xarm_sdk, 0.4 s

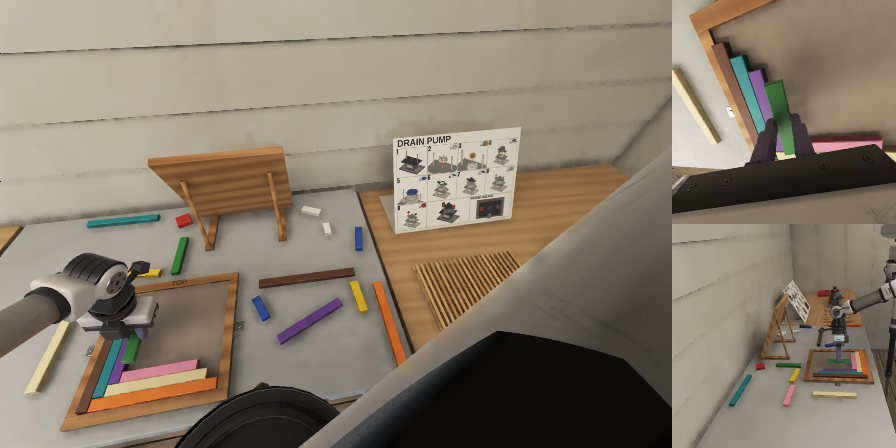R 670 192 64, 10 21 -97, -40 -89 -23, 21. Base. Camera 236 -45 658, 57 -38 -73, -56 -83 0
arm.set_servo_cartesian([670.2, 192.4, 64.3, -166.5, -0.3, -24.1])
arm.set_gripper_position(160)
base.move(0.0, 0.0, 0.0)

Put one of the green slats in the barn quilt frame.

arm.set_servo_cartesian([669.0, 196.1, 38.8, -166.6, -0.3, -24.0])
arm.set_gripper_position(91)
base.move(0.1, 0.3, 0.0)
